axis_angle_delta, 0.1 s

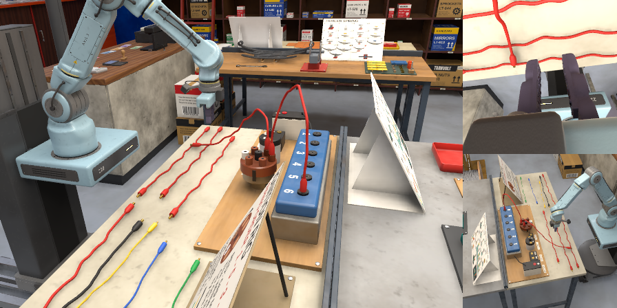R 535 96 159, -1 0 -100, 5 -100 0, 22. Base. Camera 943 -998 575, -27 86 -43, 96 29 -3

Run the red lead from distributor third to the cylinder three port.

position: -3.8 4.2 -2.1; rotation: 0.01 0.90 -0.44 12.1; gripper: 2.6
base: 0.0 0.0 0.0
